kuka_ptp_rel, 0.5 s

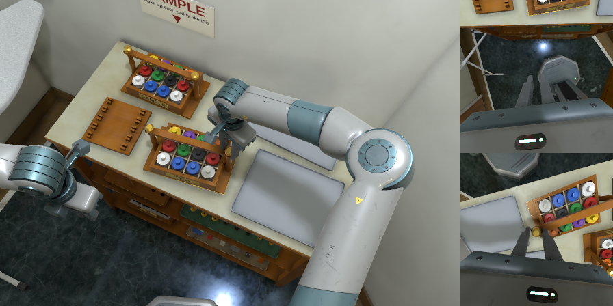R joints 115 25 -122 95 -68 68 102, 630 -137 151, 0 0 -100, 67 74 0, 33. L joints 111 45 -87 137 -68 91 -100, 392 180 247, 0 0 -100, -23 -97 0, 17. Torso joints 659. Base. Camera 175 -137 1087, 43 0 -90, 7 -100 3

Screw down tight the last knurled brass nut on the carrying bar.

R: PTP_REL {A1 -3.78, A2 1.71, A3 6.00, A4 0.17, A5 -4.15, A6 4.42, A7 -54.28}
L: PTP_REL {A1 -0.06, A2 0.00, A3 -0.04, A4 0.03, A5 -0.08, A6 -0.03, A7 0.02}
